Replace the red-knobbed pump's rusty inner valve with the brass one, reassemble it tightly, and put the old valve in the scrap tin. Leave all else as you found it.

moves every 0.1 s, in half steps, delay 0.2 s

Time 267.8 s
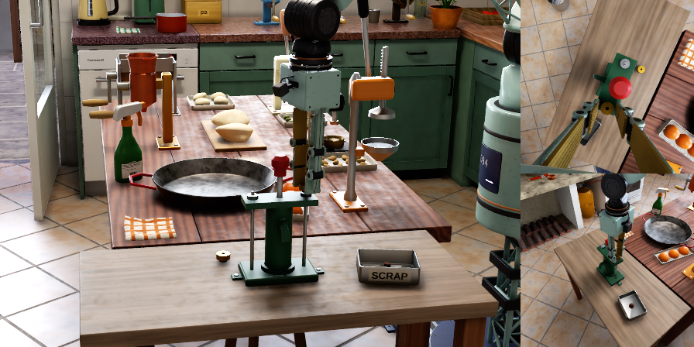C518 R522645686500600500449500586042e590485746

R500500500500452500500
R500500500500492500500
R500500500500536500500
R500500500500568500500
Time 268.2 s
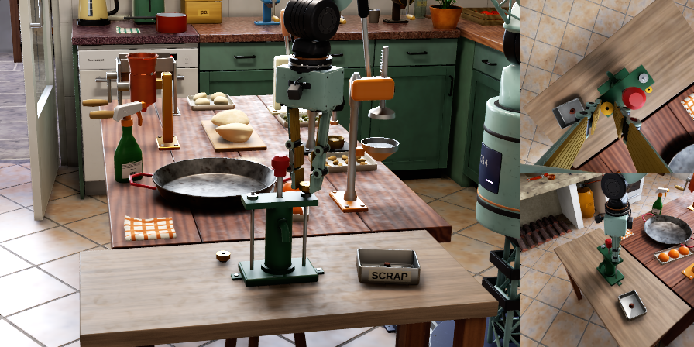C518 R522645686500600500417500556029e590485746

R500500500500582500500
R500500500500586500500
R500500500500584500500
R500500500500584500500
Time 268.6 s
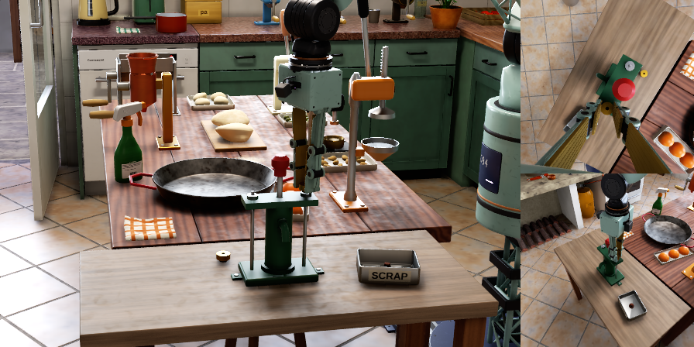C518 R522645686500600500452500588029e590485747

R500500500500584500500
R500500500500584500500
R500500500500584500500
R500500500500578500513
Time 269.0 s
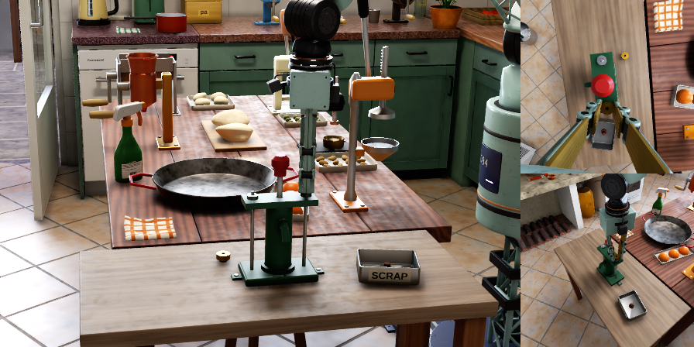C518 R522645686500600500505500600029e590484746

R500500500500548500500
R500500500500510500500
R500500500500464500500
R500500500500432500500
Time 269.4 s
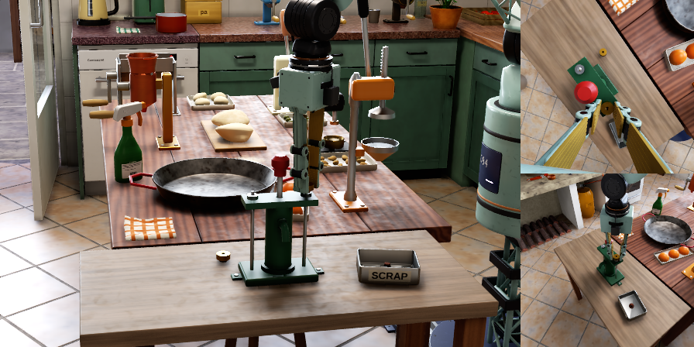C518 R522645686500600500554500584038e590485746

R500500500500416500500
R500500500500414500500
R500500500500416500500
R500500500500416500500
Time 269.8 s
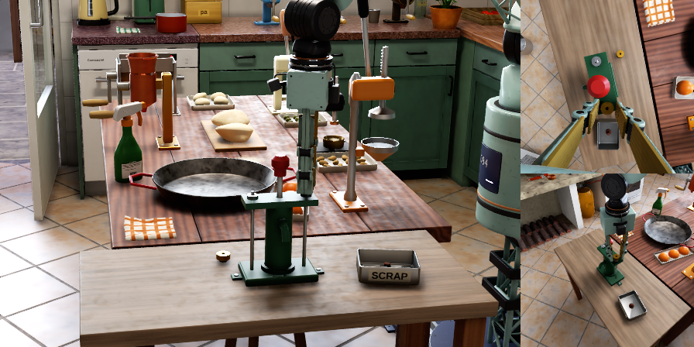C518 R522645686500600500508500600042e590484746

R500500500500416500500
R500500500500416500500
R500500500500416500500
R500500500500422500470
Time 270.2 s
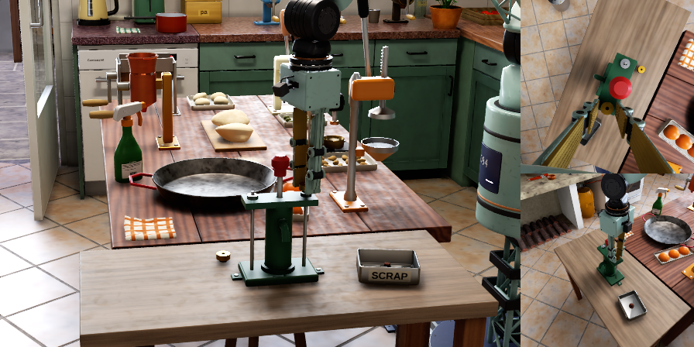C518 R522645686500600500449500586042e590484747

R500500500500454500500
R500500500500492500500
R500500500500536500500
R500500500500568500500
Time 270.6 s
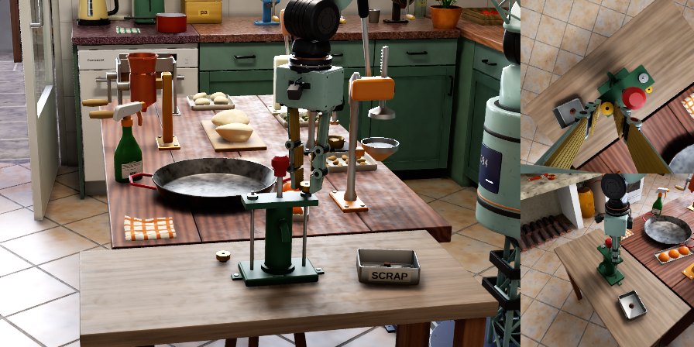C518 R522645686500600500417500556030e590485747

R500500500500582500500
R500500500500584500500
R500500500500584500500
R500500500500584500500
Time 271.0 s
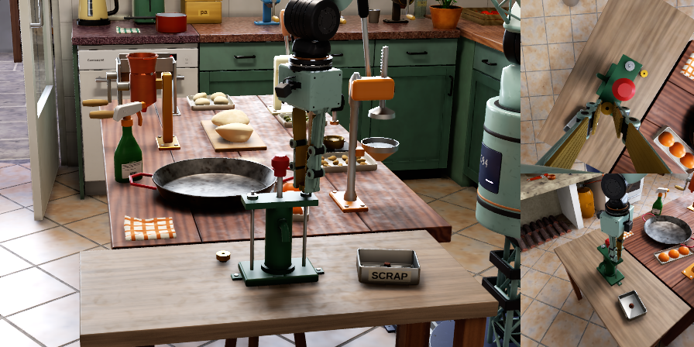C518 R522645686500600500452500588029e590484747

R500500500500584500500
R500500500500584500500
R500500500500584500500
R500500500500578500513
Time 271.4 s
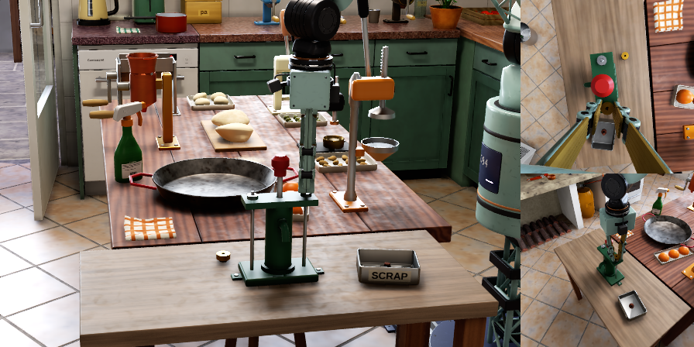C518 R522645686500600500505500600029e590484747

R500500500500548500500
R500500500500510500500
R500500500500466500500
R500500500500432500500
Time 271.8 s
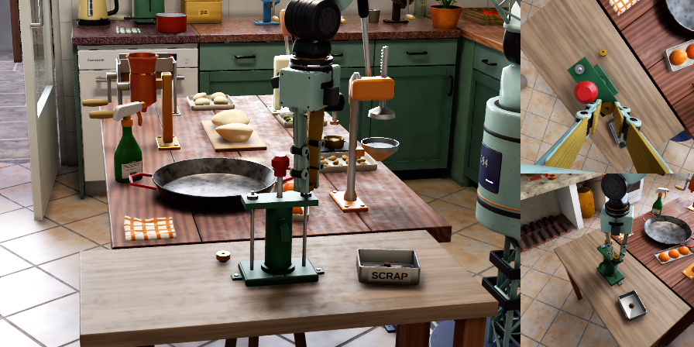C518 R522645686500600500554500584037e590484746

R500500500500418500500
R500500500500416500500
R500500500500422500470
R500500500500452500500
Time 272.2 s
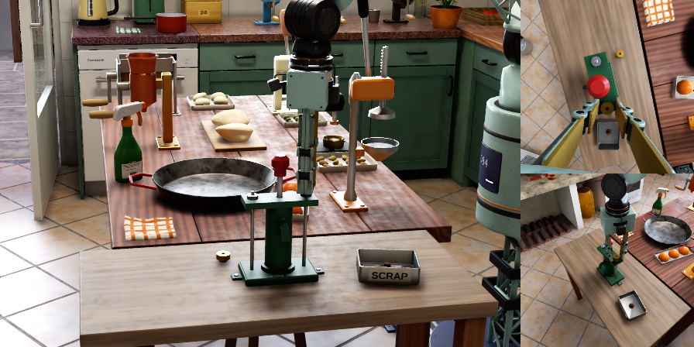C518 R522645686500600500509500600042e590484747

R500500500500492500500
R500500500500536500500
R500500500500566500500
R500500500500580500500
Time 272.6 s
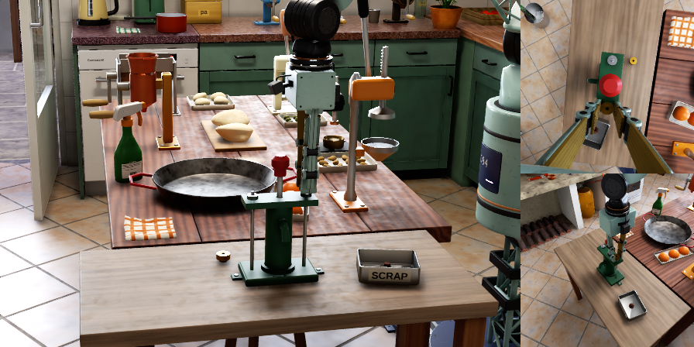C518 R522645686500600500485500599030e590484747

R500500500500584500500
R500500500500578500500
R500500500500550500500
hold
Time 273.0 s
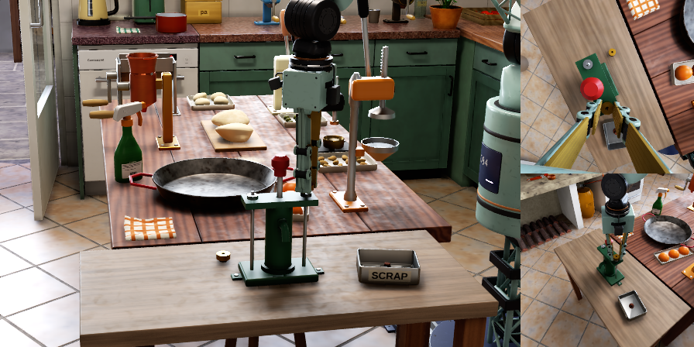C518 R522645686500600500542500591029e590484747

hold
hold
R500500500500500500515
hold
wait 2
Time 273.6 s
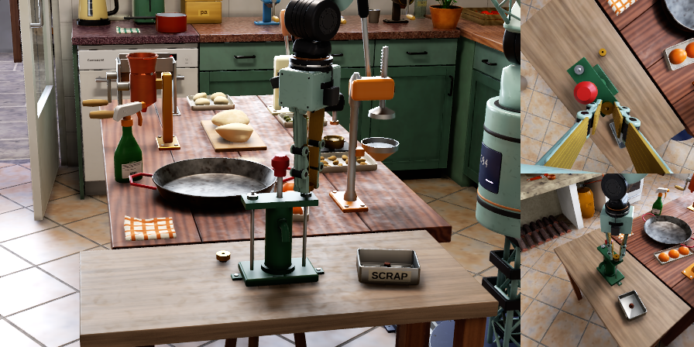C518 R522645686500600500555500584029e590484746

hold
hold
R500490500
R502474501
R510462502500498500500
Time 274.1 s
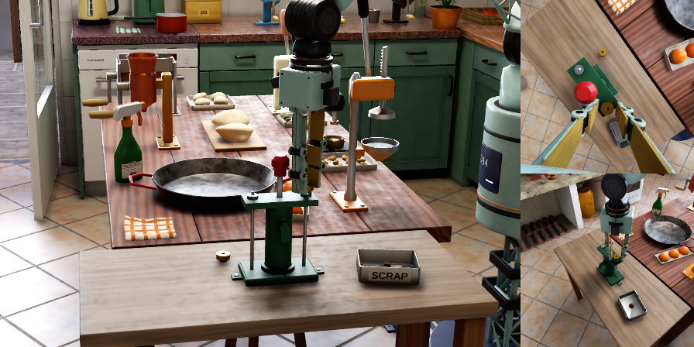C518 R522645686500600500555500584044e590484746

R523462506500492500500
R524472522501486498500
R514484548501482498500
R489502564501480498500
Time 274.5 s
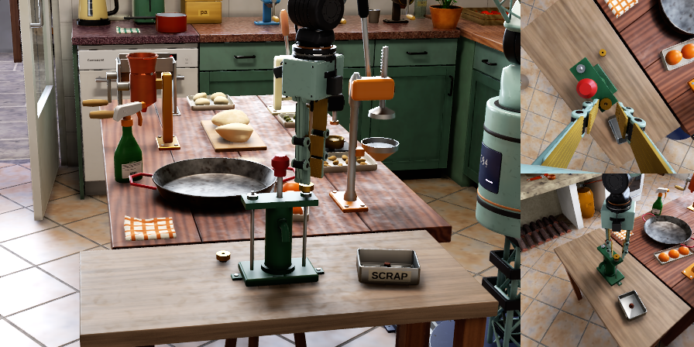C518 R524638686499600500553501585044e593480749

R464512570501478498500
R439530561501476498500
R426552545503474499500
R421568529502472501500
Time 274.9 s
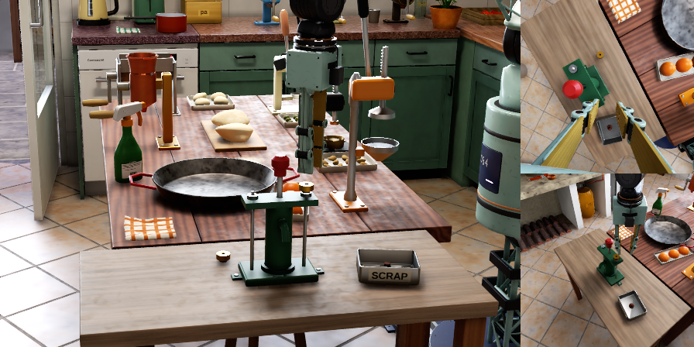C518 R523637698500600499540501592044e593476756

R420576520501470503500
R421578513501470503500
R421582505501472504500
R422584497499472504500
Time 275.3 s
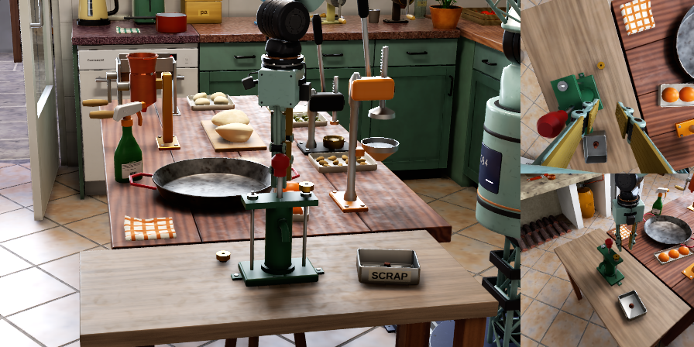C518 R509648705501600500523500597044e579488756

R424584491499472504500
R426584486499472504500
R431586479498472506500
R440572478498474506500
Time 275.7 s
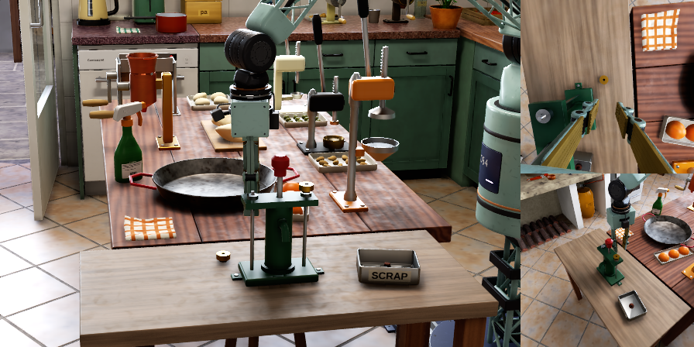C518 R493665706502600500502500600044e565506754

R457552482498482506500
R474528488498490506500
R489512494
R497502497
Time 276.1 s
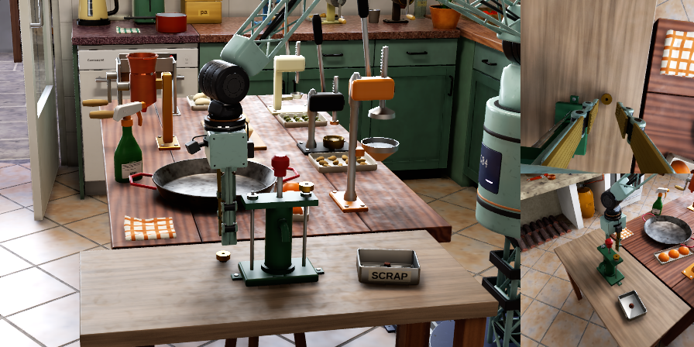C518 R479682702502600501481500598044e555524750

hold
hold
R501520498
R501538498
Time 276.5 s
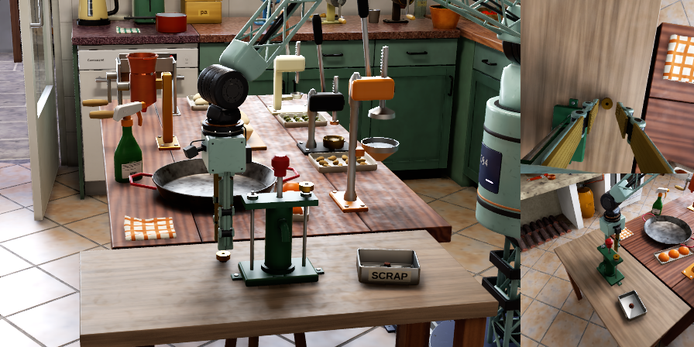C518 R477684701501600500480500598044e555525750

R500546500
R500534500
R498516499
hold
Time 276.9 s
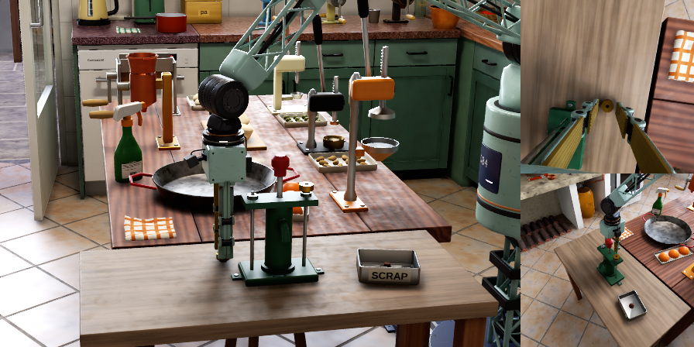C518 R478690701500600500480500598044e554529749

hold
R500500500500500500474
hold
hold
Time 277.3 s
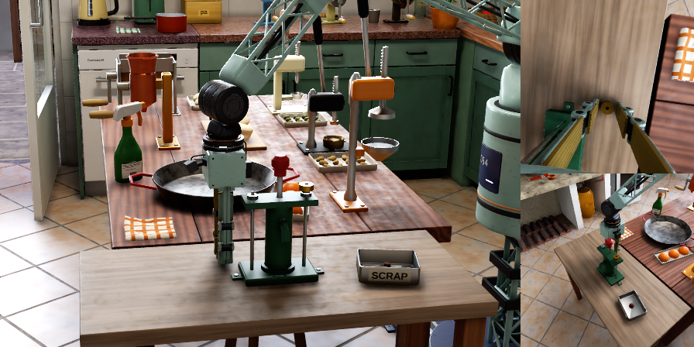C518 R477692701500600500480500598044e553530748

hold
hold
hold
hold
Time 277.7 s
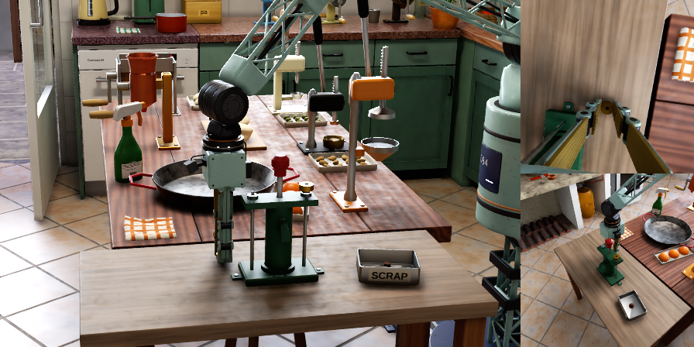C518 R477692701500600500480500598030e553530748

hold
R500480500500492500500
R501456498500484500500
R503420492500476500500
R503400486500468500500
R504388482503464499500
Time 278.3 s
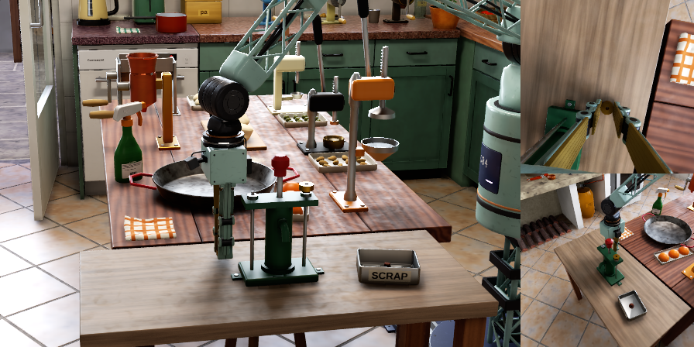C518 R477688701500600500474500597030e554527749

R502386477503462499500
R502388471501462498500
R507390464501462498500
R519400454501462498500
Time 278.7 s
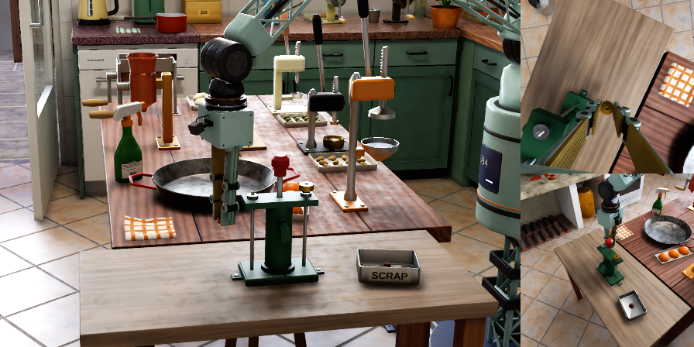C518 R478666698499600500451500587030e561514750

R531412445501464498500
R547436441501466498500
R557460444500468500500
R557488461500474500500
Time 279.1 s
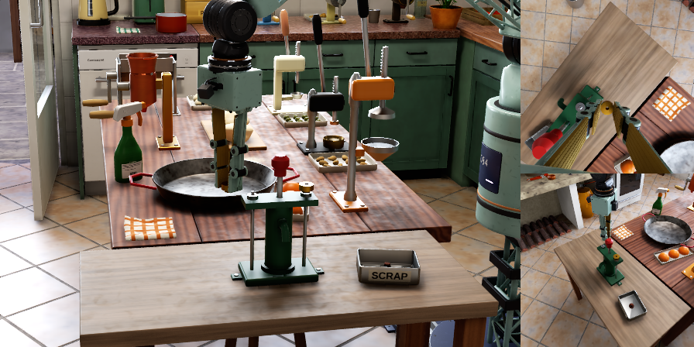C518 R482645689500600500429500570030e568506749

R545506480501484498500
R525508494499492497500
hold
hold
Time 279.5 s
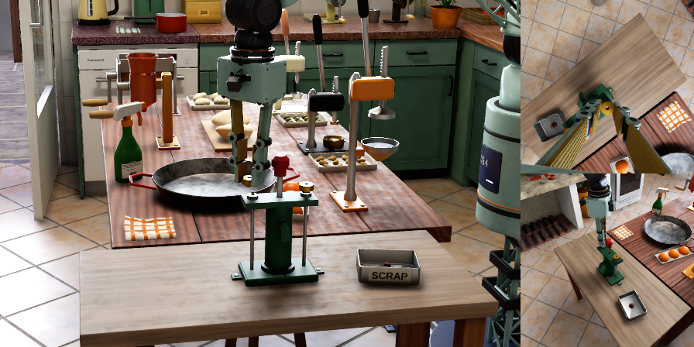C518 R492640680499600501418499557030e576500744

R500502500
hold
hold
hold
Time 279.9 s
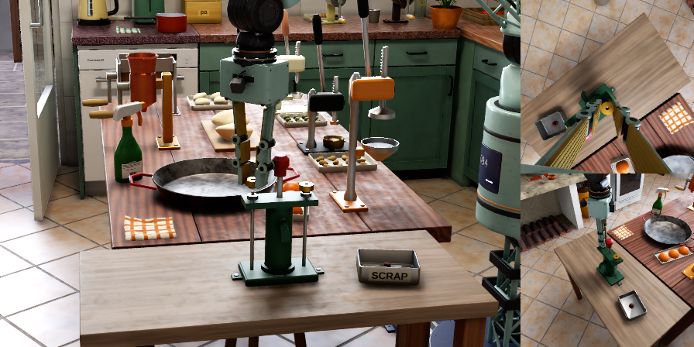C518 R494641680500600500416500555030e576500745

R501500498
hold
hold
hold
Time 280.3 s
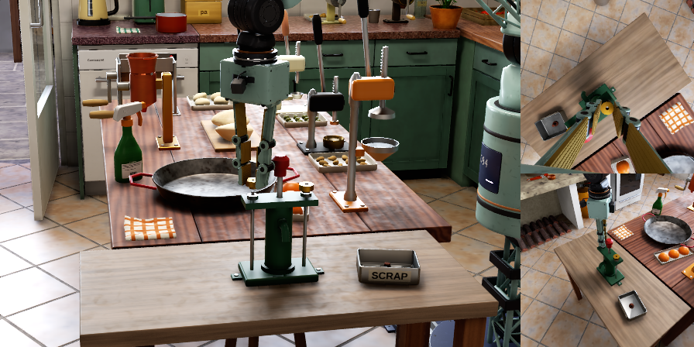C518 R494641680500600500416500555030e576500745

R499506502
R499512502
R500516500
R500512500
hold
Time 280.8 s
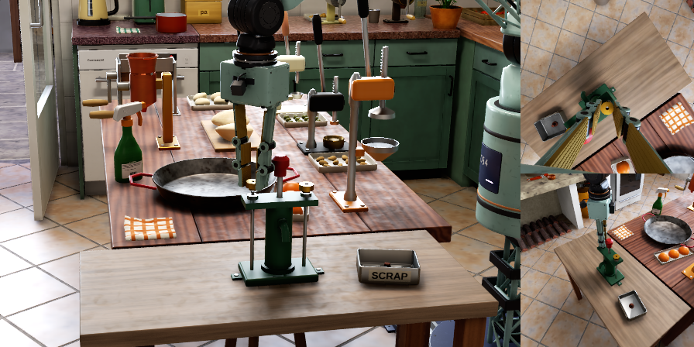C518 R494642680500600500416500555030e575501744

hold
R500502500500534500500
R501502498500566500500
R501502498500582500500
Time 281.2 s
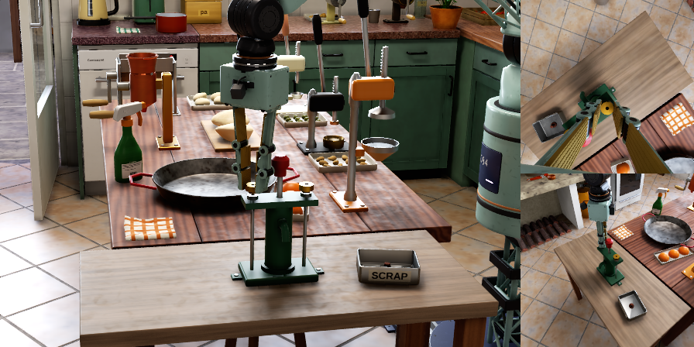C518 R494643680500600500416500555030e575501744

R500502500500582500500
R500502500500582500500
R500502500500584500500
R500502500498584499500
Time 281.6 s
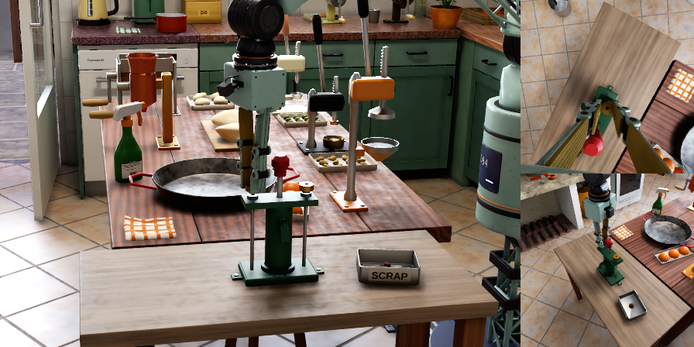C518 R494643680500600500456500590030e575501744

R500502500498582499500
R500502500500582500500
R501502498500582500513
R501502498500560500500
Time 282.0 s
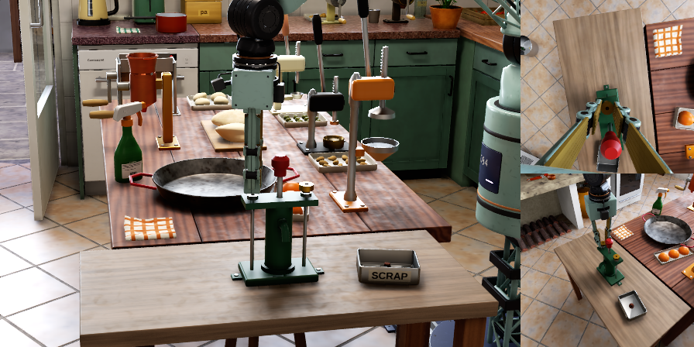C518 R494643680500600500515500599029e575501744

hold
R500502500500482500500
R499498502500442500500
R500498500500420500500
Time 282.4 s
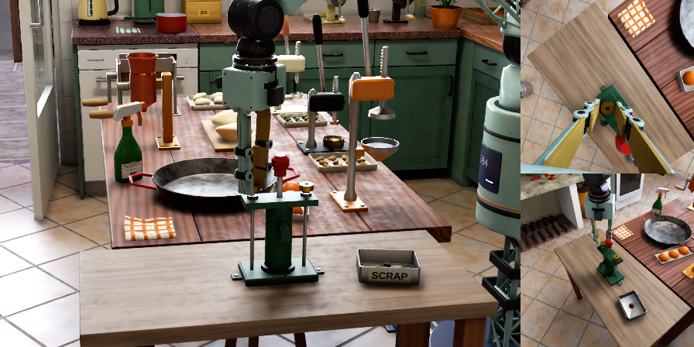C518 R494644680500600500554500584043e575502744

R500500500500416500500
R500500500500416500500
R500500500500416500500
R500498500500416500500
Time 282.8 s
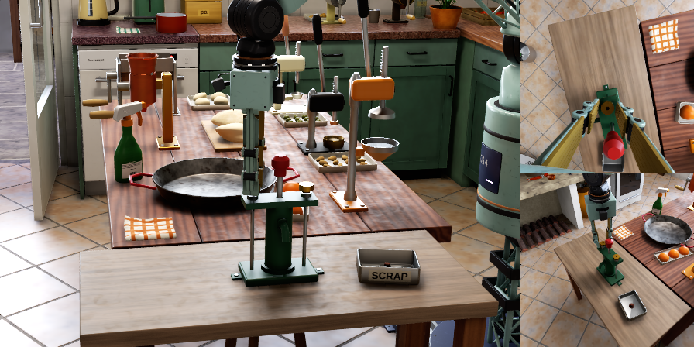C518 R494644680500600500515500599043e575501744

R500500500500416500500
R500500500500416500500
R500500500500416500470
R500500500500438500500
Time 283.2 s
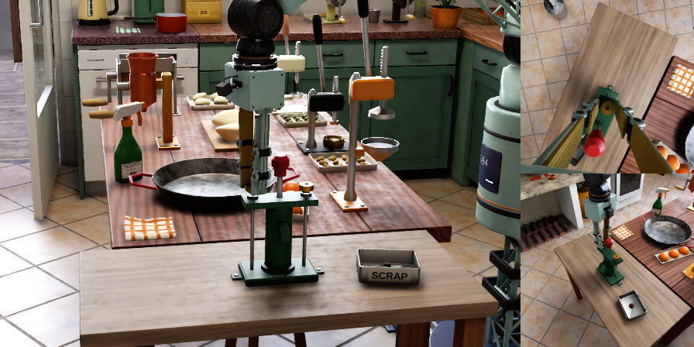C518 R494644680500600500455500589043e575501744

R500500500
R500500500500518500500
R502500501500558500500
R502500501500580500500
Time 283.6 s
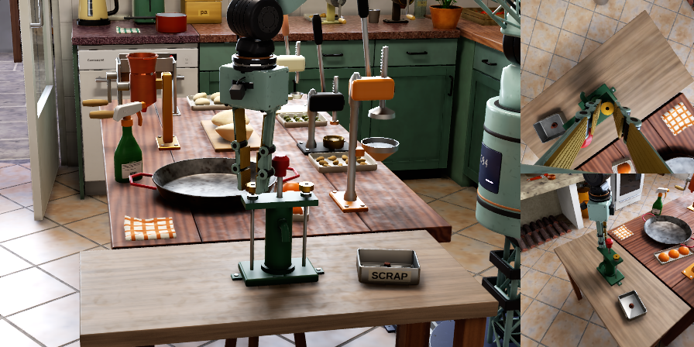C518 R494644680500600500417500556032e575502744

R502500501500586500500
R502500501500586500500
R502500501500584500500
R502500501500584500500
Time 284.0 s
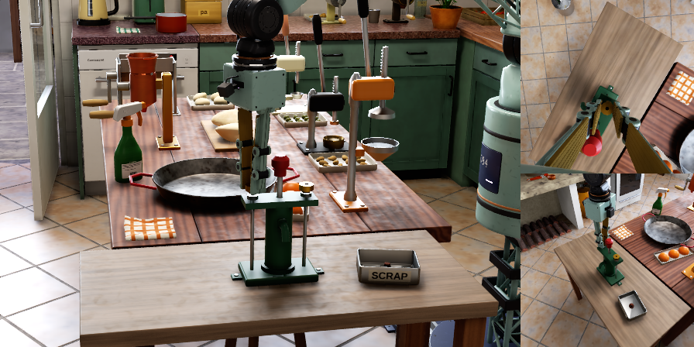C518 R494644680500600500454500589029e575501744

R502500501500586500500
R503500499500586500500
R503500499501584498513
R500500500501562498500
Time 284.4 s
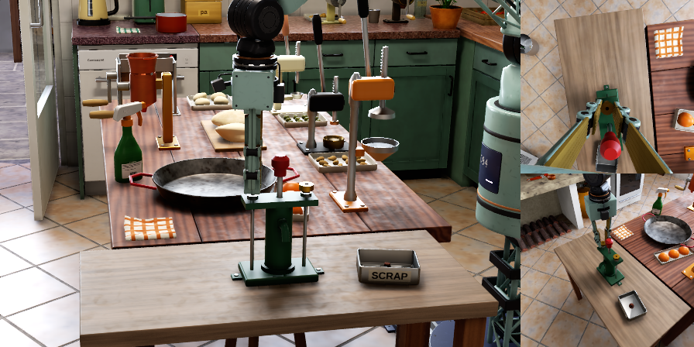C518 R494644680500600500514500599029e575501744

hold
R502500501500482500500
R500500500500444500500
R500500500500422500500
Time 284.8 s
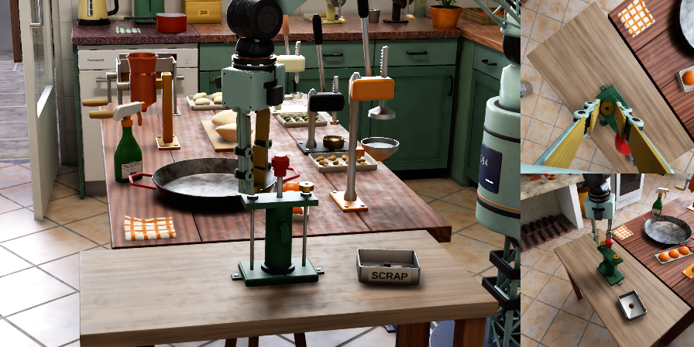C518 R494644680500600500554500584042e575502744

R500500500500416500500
R500500500500414500500
R500498500500416500500
R500500500500416500500
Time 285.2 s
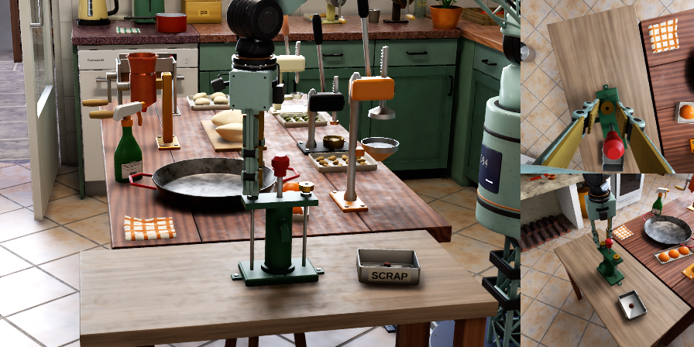C518 R494644680500600500507500600042e575502744

R500500500500416500500
R500500500500416500500
R500500500500416500470
R500500500500438500500
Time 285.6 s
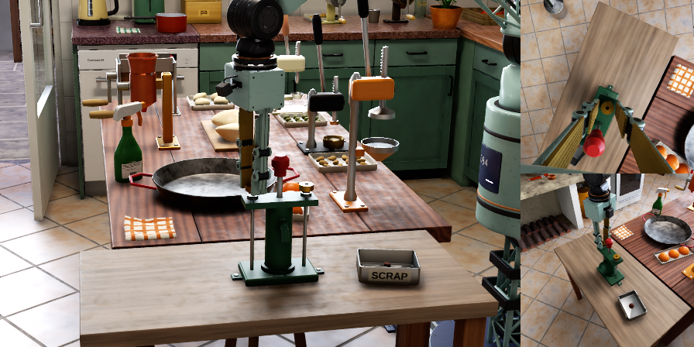C518 R494644680500600500448500585042e575502744

hold
R500500500500520500500
R500500500500558500500
R500500500500580500500
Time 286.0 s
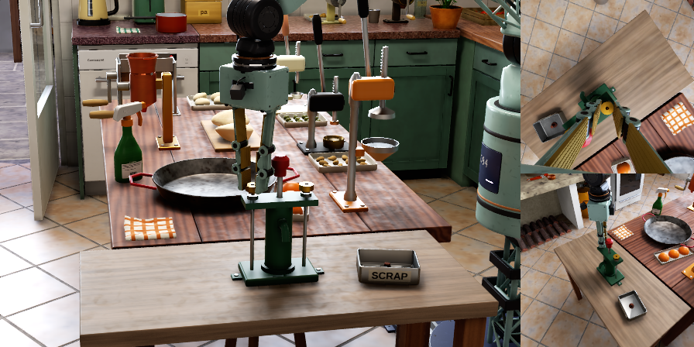C518 R494644680500600500417500555030e575502744

R500500500500586500500
R501500498500584500500
R501500498500584500500
R500500500500584500500
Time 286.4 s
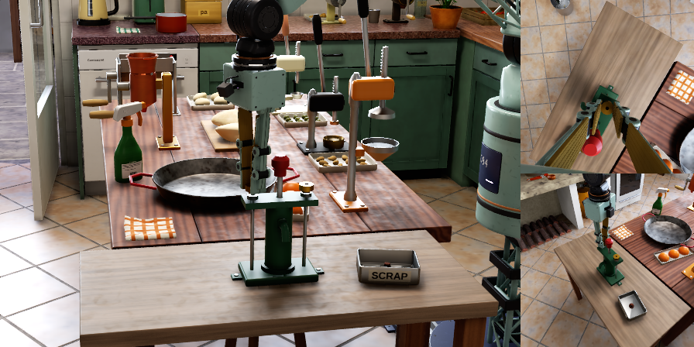C518 R494644680500600500454500589029e575502744

R500500500500584500500
R500500500500584500500
R500500500500584500500
R500500500500562500500
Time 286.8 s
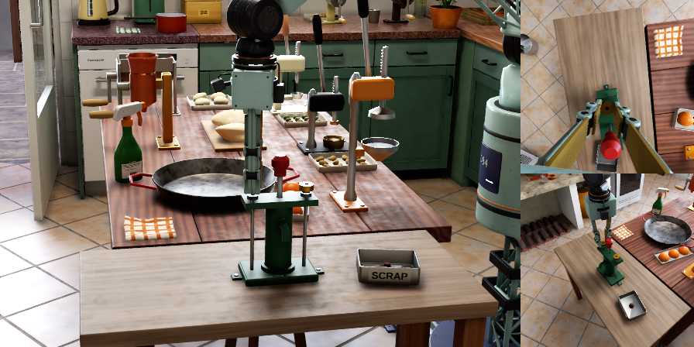C518 R494644680500600500514500599029e575502744

R500500500500530500500
hold
hold
hold
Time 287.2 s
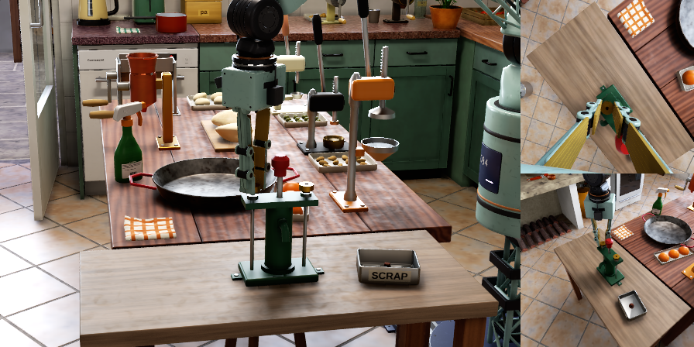C518 R494644680500600500554500584029e575502744

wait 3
R499500502500498500513
R499500502500490500500
R500500500500462500500
R500500500500432500500
R500500500500418500500
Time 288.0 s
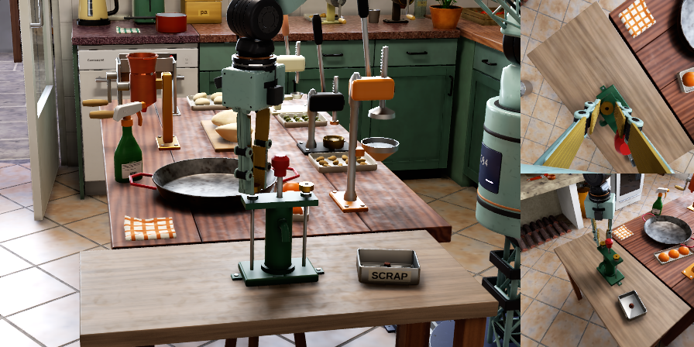C518 R494644680500600500553500585037e575502744

R500500500500416500500
R500500500500416500500
R500500500500416500500
R500500500500416500500
